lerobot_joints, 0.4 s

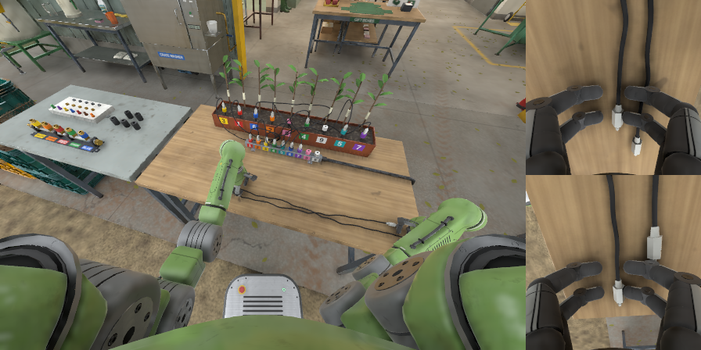R joints 59 -10 53 62 50 -134 10, 297 -556 803, 0 0 -100, 94 -34 0, 24, tips 18 -20 130, 18 20 131, -18 20 130, -18 -20 131. L joints -11 0 50 52 46 -129 36, 533 109 803, 0 0 -100, -93 36 0, 24, tips 19 20 131, 18 -20 131, -18 -20 131, -18 20 130. Torso joints 685. Base. Head 0 55. Camera 105 -2 1521, 57 0 -82, 0 -100 0
{"right_j1.pos": 59.1, "right_j2.pos": -9.7, "right_j3.pos": 53.2, "right_j4.pos": 62.3, "right_j5.pos": 49.7, "right_j6.pos": -133.6, "right_j7.pos": 10.2, "right_grip.pos": 19, "right_thumb_x.pos": 18.2, "right_thumb_y.pos": -20.1, "right_thumb_z.pos": 130.5, "right_index_x.pos": 18.4, "right_index_y.pos": 19.8, "right_index_z.pos": 130.6, "right_middle_x.pos": -18.4, "right_middle_y.pos": 20.1, "right_middle_z.pos": 130.4, "right_ring_x.pos": -18.4, "right_ring_y.pos": -20.0, "right_ring_z.pos": 130.8, "left_j1.pos": -10.9, "left_j2.pos": 0.4, "left_j3.pos": 50.2, "left_j4.pos": 52.1, "left_j5.pos": 46.3, "left_j6.pos": -128.6, "left_j7.pos": 35.8, "left_grip.pos": 19, "left_thumb_x.pos": 18.6, "left_thumb_y.pos": 19.9, "left_thumb_z.pos": 130.6, "left_index_x.pos": 18.4, "left_index_y.pos": -20.3, "left_index_z.pos": 130.6, "left_middle_x.pos": -18.4, "left_middle_y.pos": -20.4, "left_middle_z.pos": 130.7, "left_ring_x.pos": -18.4, "left_ring_y.pos": 19.8, "left_ring_z.pos": 130.1, "t1.pos": 684.8, "forward.pos": 0.0, "left.pos": 0.0, "turn_left.pos": 0.0, "pan.pos": 0.1, "tilt.pos": 54.9}

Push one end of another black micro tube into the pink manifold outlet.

{"right_j1.pos": 59.5, "right_j2.pos": -9.5, "right_j3.pos": 51.4, "right_j4.pos": 62.2, "right_j5.pos": 48.0, "right_j6.pos": -131.3, "right_j7.pos": 9.4, "right_grip.pos": 19, "right_thumb_x.pos": 18.2, "right_thumb_y.pos": -20.1, "right_thumb_z.pos": 130.5, "right_index_x.pos": 18.4, "right_index_y.pos": 20.0, "right_index_z.pos": 130.7, "right_middle_x.pos": -18.4, "right_middle_y.pos": 19.6, "right_middle_z.pos": 130.8, "right_ring_x.pos": -18.4, "right_ring_y.pos": -20.2, "right_ring_z.pos": 130.9, "left_j1.pos": -11.1, "left_j2.pos": 2.4, "left_j3.pos": 47.3, "left_j4.pos": 51.2, "left_j5.pos": 44.5, "left_j6.pos": -126.0, "left_j7.pos": 32.7, "left_grip.pos": 19, "left_thumb_x.pos": 18.4, "left_thumb_y.pos": 20.3, "left_thumb_z.pos": 130.2, "left_index_x.pos": 18.4, "left_index_y.pos": -20.7, "left_index_z.pos": 130.9, "left_middle_x.pos": -18.4, "left_middle_y.pos": -20.1, "left_middle_z.pos": 131.3, "left_ring_x.pos": -18.4, "left_ring_y.pos": 20.4, "left_ring_z.pos": 129.7, "t1.pos": 684.7, "forward.pos": 0.0, "left.pos": -0.1, "turn_left.pos": 0.0, "pan.pos": 0.0, "tilt.pos": 54.9}
